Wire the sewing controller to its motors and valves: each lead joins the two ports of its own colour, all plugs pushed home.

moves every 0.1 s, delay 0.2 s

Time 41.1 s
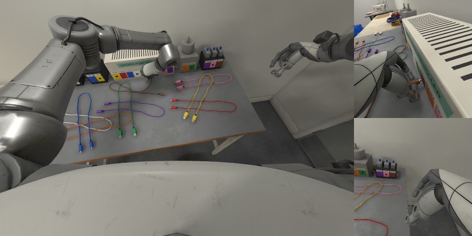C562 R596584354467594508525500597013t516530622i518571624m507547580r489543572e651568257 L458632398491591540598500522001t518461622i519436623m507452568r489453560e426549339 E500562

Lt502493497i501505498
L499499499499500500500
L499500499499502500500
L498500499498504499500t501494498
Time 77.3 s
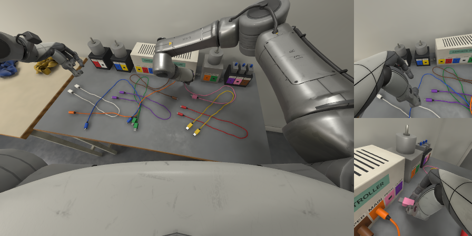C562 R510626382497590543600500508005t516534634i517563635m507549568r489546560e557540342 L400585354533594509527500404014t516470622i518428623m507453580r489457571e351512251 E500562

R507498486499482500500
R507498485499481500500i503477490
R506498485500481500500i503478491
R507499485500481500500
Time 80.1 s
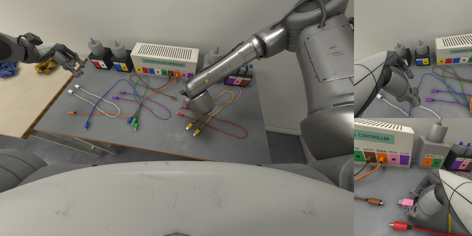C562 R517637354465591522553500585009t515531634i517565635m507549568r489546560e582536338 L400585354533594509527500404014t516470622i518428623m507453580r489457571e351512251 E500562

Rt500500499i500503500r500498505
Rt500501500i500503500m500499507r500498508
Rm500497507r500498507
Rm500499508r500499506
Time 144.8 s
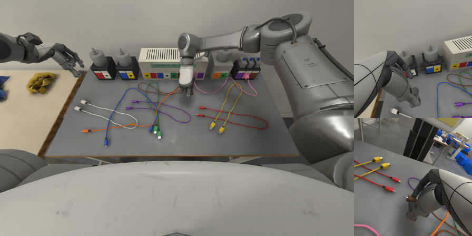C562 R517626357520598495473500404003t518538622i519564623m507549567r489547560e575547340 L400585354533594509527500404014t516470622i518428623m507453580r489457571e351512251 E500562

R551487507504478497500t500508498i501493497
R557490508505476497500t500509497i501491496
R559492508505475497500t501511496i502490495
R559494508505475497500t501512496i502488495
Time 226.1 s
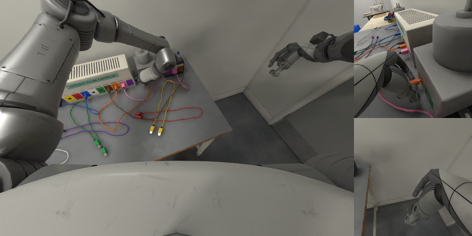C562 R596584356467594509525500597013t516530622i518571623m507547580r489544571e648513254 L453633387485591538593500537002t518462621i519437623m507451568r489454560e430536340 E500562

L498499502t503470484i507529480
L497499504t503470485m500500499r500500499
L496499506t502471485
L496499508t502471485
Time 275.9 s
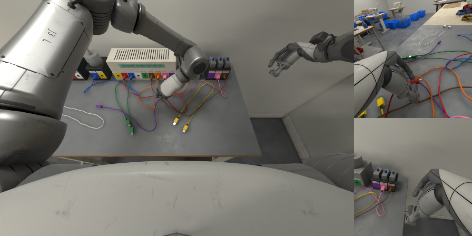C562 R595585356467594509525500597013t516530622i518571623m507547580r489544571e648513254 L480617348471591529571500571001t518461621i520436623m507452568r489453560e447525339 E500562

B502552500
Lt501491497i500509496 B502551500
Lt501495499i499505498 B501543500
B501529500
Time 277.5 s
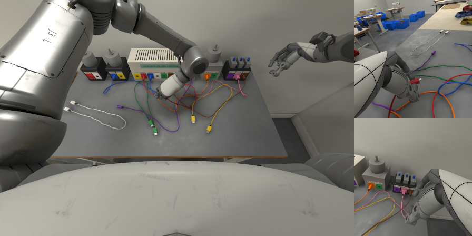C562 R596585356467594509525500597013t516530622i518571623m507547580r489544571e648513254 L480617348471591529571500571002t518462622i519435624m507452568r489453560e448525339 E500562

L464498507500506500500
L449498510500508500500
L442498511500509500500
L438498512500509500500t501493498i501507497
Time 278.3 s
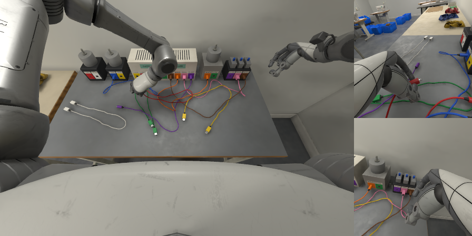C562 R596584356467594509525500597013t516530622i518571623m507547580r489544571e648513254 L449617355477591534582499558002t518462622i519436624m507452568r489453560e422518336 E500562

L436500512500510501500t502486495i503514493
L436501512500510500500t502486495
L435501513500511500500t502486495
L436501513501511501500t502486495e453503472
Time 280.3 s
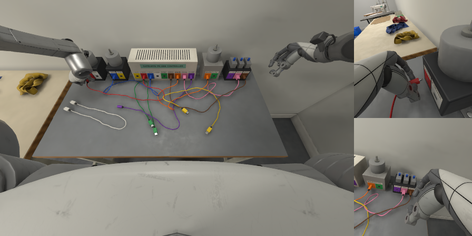C562 R596584356467594509525500597013t516530622i518571623m507547580r489544571e649513254 L363633386498591541600500506001t518461621i520436623m507452568r489453560e372526309 E500562

Lt502495498
Lt502494498
L500499499
hold
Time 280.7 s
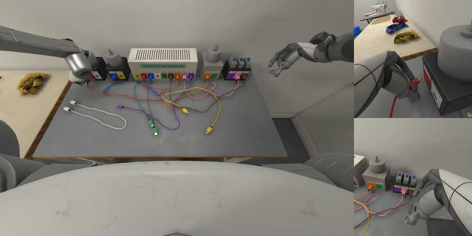C562 R596584356467594509525500597013t516530622i518571623m507547580r489544571e649513254 L363633386498591541600500506002t518462622i518435624m507452568r489453560e372526309 E500562

hold
L501499503498505500500
L501500505496510500500
L501500505497508500500
L500499503
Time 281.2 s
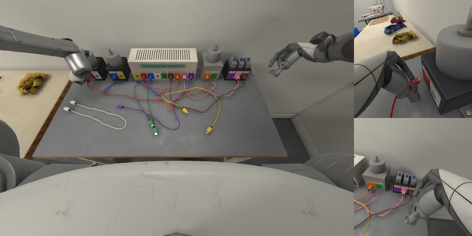C562 R596584356467594509525500597013t516530622i518571623m507547580r489544571e649513254 L363633387500592539600500501002t518462622i518435624m507452568r489453560e372526310 E500562

L500498503
L500498502
L500499501
hold
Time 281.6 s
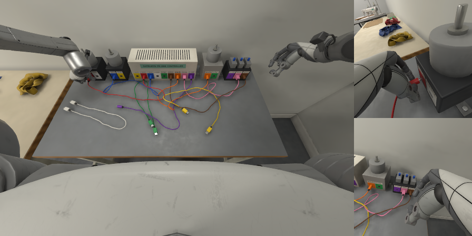C562 R596584356467594509525500597013t516530622i518571623m507547580r489544571e649513254 L364633389501593537600500496002t518462622i518435624m507452568r489453560e372526310 E500562

L499501500
L498503500
Li502508496
L499500500
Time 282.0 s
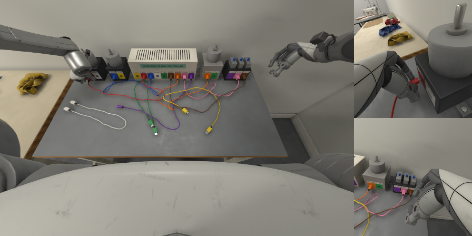C562 R596584356467594509525500597013t516530622i518571623m507547580r489544571e649513254 L363633390501593537600500496002t518462622i518435624m507452568r489453560e372526310 E500562

L500499501t502492497i502509495
L500498502t502490497i501510495
Lt502489496i501511494
Lt502487496i502513494
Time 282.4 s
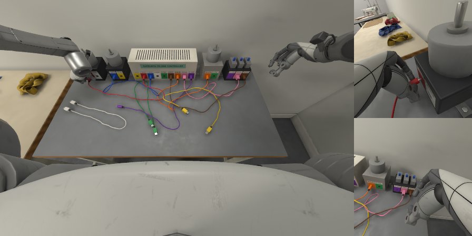C562 R596584356467594509525500597013t516530622i518571623m507547580r489544571e649513254 L363633390501593537600500496002t518462622i519436623m507452568r489453560e373527311 E500562

Lt503486495i503514493
hold
Lt503483493i504517491
Lt504473487i505526483m500500501
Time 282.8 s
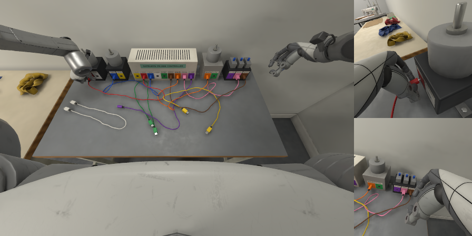C562 R596584356467594509525500597013t516530622i518571623m507547580r489544571e649513254 L363633390501593537600500497001t518461622i519436623m507452568r489453560e373527311 E500562

L501498502t504471485i502529480
L503498504t504471485i497529479
L501498505t505471485i503529480m500500499
L500499507t505470485
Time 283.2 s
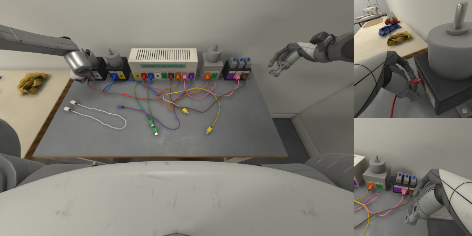C562 R596584356467594509525500597013t516530622i518571623m507547580r489544571e649513254 L364633390502593537600500497000t518460621i521437623m507452568r489453560e373527311 E500562

L499500509t505470485
L499500510e507502507
L499499511t504470485i506528481
L499501510t504469485
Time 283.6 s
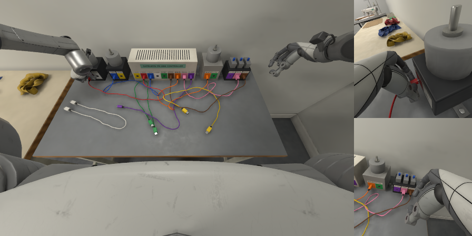C562 R596584356467594509525499597013t516530622i518571623m507547580r489544571e649513255 L363633392501593537600500497000t518461621i519438622m507452567r489453560e373528312 E500562

L499503506t503469485
L498504506t503469486
L498505505t503469486
L499504502t503469486
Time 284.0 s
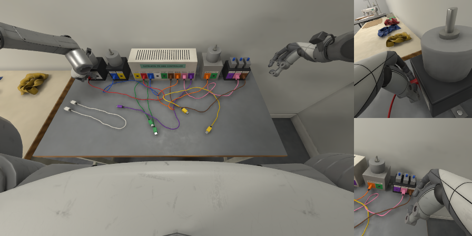C562 R596584356467594509525499597013t516530622i518571623m507547580r489544571e648513255 L363633394501593537600500497000t518461620i519438622m507452567r489453560e374528314 E500562

L499502499t503469486
L500501498t503469486
L500501498t503469485
L500500498t503469485
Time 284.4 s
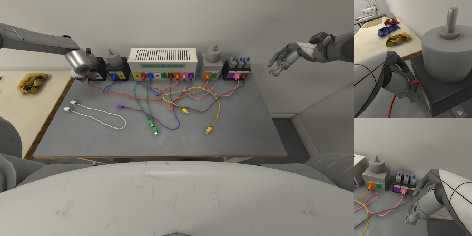C562 R596585356467594509525500597013t516530622i518571623m507547580r489544571e648513255 L363633393501593538600500496000t518461621i519438622m507452567r489453560e374527313 E500562

Lt503470485
Lt503470485
Lt503470485
Lt502476490i504522487
Lt501492497i502508496
Lt500501500i499500500
Li499500500
Lt500501500i499500500
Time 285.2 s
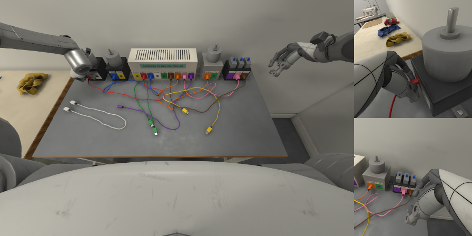C562 R596584356467594509525500597013t516530622i518571623m507547580r489544571e649513254 L363632392501593537600500496001t518461621i520437623m507452567r489453560e374527312 E500562

Li500500499
Lt500502500i500498500
Lt499506500i499494499m500501504r500501503
Lt499507500i499492500m500501506r500501506
Lt499505501i499495501m500500508r500501506
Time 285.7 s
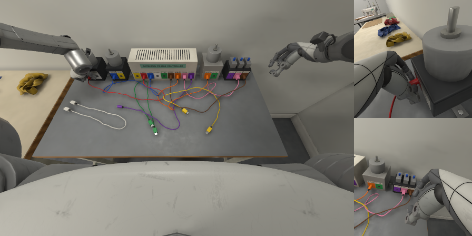C562 R596584356467594509525500597013t516530622i518571623m507547580r489544571e649513254 L363633392501593537600500496005t517465621i519434623m507452567r489453560e374527312 E500562

Lt500502501m500500507r500501506
Lt500500501m499500506r500502505
Lr500502504
hold
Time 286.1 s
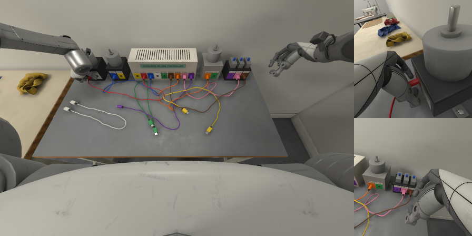C562 R596584356467594509525500597013t516530622i518571623m507547580r489544571e649513254 L363633392501593537600500496014t516470622i518428624m507453577r489455568e374527312 E500562

L500499498m500500502r500500501
L500497497
L500495495
L500490490
L499485486
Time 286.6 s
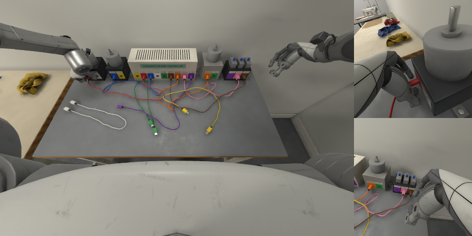C562 R596584356467594509525500597013t516530622i518571623m507547580r489544571e649513254 L363633391501593537600500496013t516470622i518428624m507453580r489457571e374526311 E500562

L498481482
L499479479
L499481481
L499485485e488497484
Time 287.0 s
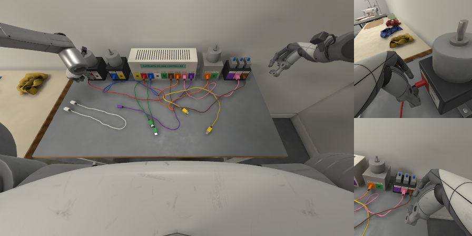C562 R596584356467594509525500597013t516530622i518571623m507547580r489544571e649513254 L363627387501593538600500496013t516470622i518428624m507453580r489457571e370522306 E500562

L499492491
L499497496
hold
hold
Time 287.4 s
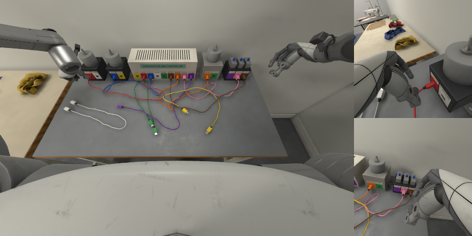C562 R596584356467594509525500597013t516530622i518571623m507547580r489544571e649513254 L363621381501593537600500496013t516470622i518428624m507453580r489457571e365519300 E500562

hold
Lt499503503i499496504
Lt497513510i498483511
L500499499t494528512i498469511
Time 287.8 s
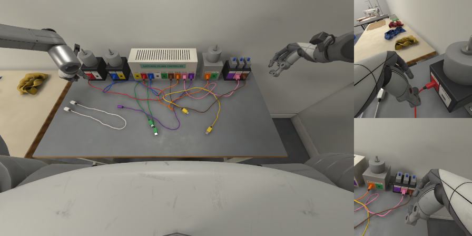C562 R596584356467594509525500597013t516530622i518571623m507547580r489544571e649513254 L363621381501593537600500496013t516470622i518428624m507453580r489457571e365519299 E500562

Lt494533508i499467505
Lt495527501i501478500
Li501490498
Lt499506498
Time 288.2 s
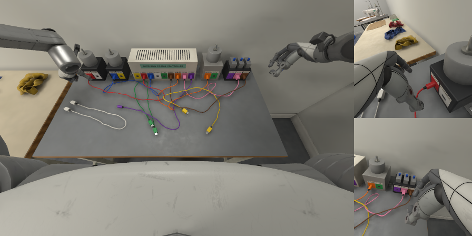C562 R596584356467594509525500597013t516530622i518571623m507547580r489544571e649513254 L363621381501593537600500496061t510500635i515393635m507453580r489457571e366519299 E500562

hold
L502498498t500497500i500501500
L513494491t501493501i500503500
L527489483500501500500t501490501i500505500
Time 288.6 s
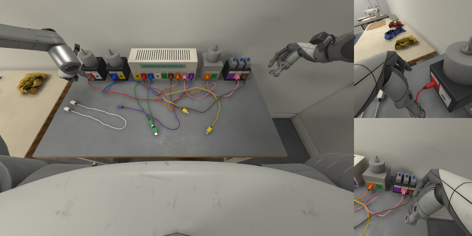C562 R596584356467594509525500597013t516530622i518571623m507547580r489544571e649513254 L363621381501593537600500496071t509509633i516392635m507453580r489457571e365519299 E500562

L540486479500506500500t502489501i500506499
L548487479500513500500t502489500
L552491480500520500500t502490500
L553494481500525499500t502490500i500503499e501491496
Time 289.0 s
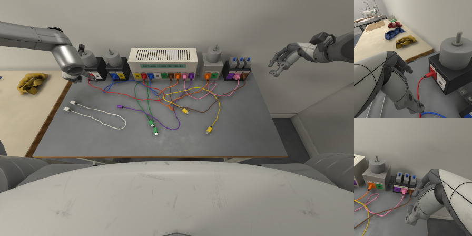C562 R596584356467594509525500597013t516530622i518571623m507547580r489544571e649513254 L376617374504593537600500490055t511498634i516402637m507453580r489457571e365516297 E500562

L552496483501528499500t502490500i500506500e501492497
L552497485501529499500t502490500i500510500
L551498487500530499500t502491500i500511500
L551499487500530499500t501492500i500511500
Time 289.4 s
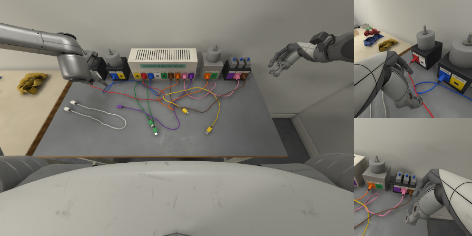C562 R596584356467594509525500597013t516530622i518571623m507547580r489544571e649513254 L398615367517592535590500456040t513485634i516407636m507453580r489457571e365512295 E500562

L550500488501530499500t501493500i500510500e504497505
L550501489501531499500t501493500i500510500e506497508
L550501490500531499500t501493500i500506500e509498511
L549502491500531499500t500498500i500506500e507503511
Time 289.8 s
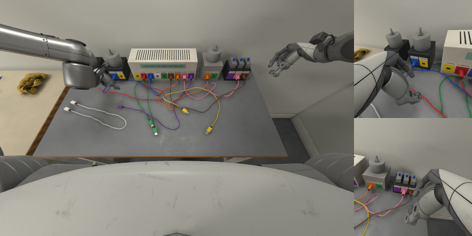C562 R596584356467594509525500597013t516530622i518571623m507547580r489544571e649513254 L420615362530592525563501422024t514476634i516420636m507453580r489457571e366511296 E500562

L549502491500531498500t501497500i500505500e506507511
L550503491500531498500t500491498i501513497m500500499r500500499e510506516
L550503492500531498500t500499500i500502500m500500499r500500501e515506520
L551504493500531498500t500496499i500505499r500500501e516507522
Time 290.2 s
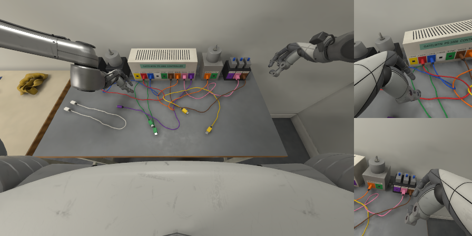C562 R596584356467594509525500597013t516530622i518571623m507547580r489544571e649513254 L441616358538592509523500403015t515471634i517427636m507453580r489457571e369511301 E500562

L551505493500531498500t499503501i499496501m500500501r500500501e523505526
L551505493500531498500
L552505493500530499500
L552505493500529499500
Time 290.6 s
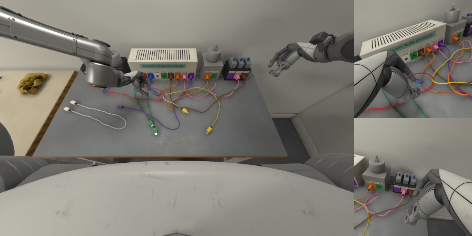C562 R596584356467594509525500597013t516530622i518571623m507547580r489544571e649513254 L463618354540591491479500402010t516468634i517431635m507453580r489457572e376513310 E500562

L550507492500528499500
L547507492500525499500
L542507493500520499500
L537507493500515499500
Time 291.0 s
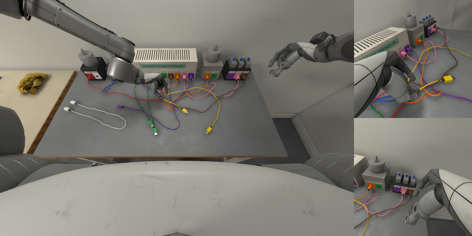C562 R596584356467594509525500597013t516530622i518571623m507547580r489544571e648513254 L484621350533591475441500419012t515469634i517429635m507453581r489457572e398508324 E500562

L529507493500508499500
L522506494
L512503496
hold
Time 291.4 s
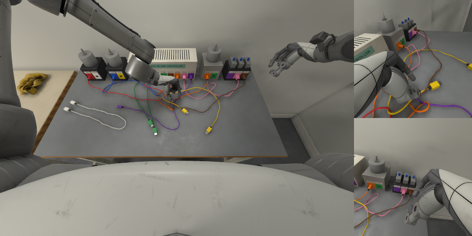C562 R596584356467594509525500597013t516530622i518571623m507547580r489544571e648513254 L498624348529591469427500431012t515469634i517429635m507453581r489457572e416509332 E500562

hold
hold
hold
hold
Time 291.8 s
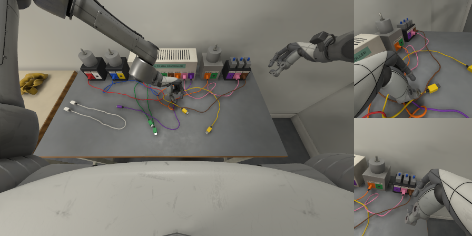C562 R596584356467594509525500597013t516530622i518571623m507547580r489544571e648513254 L501624347529591469428500431012t515469634i517429635m507453581r489457572e418511333 E500562

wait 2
L509502487500498500500
L520506476500497500500
L525512471500495500500
L523515473500495500500e498540509
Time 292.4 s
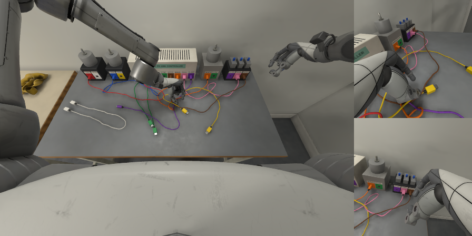C562 R596584356467594509525500597013t516530622i518571623m507547580r489544571e648513254 L503625344530591470429500430012t515469634i517429635m507453581r489457572e417512333 E500562

L517519479500496500500e500539508
L511520486e500535505
L505519492e500530503
L501515497
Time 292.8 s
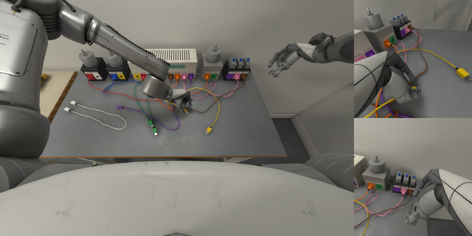C562 R596585356467594509525500597013t516530622i518571623m507547580r489544571e648513254 L512633335531591471433499426012t515469634i517429635m507453581r489457572e416527336 E500562

L497507502
L493503504e492506498
Re500500503 L490500506t500501500e492501498
L490500507e497496499
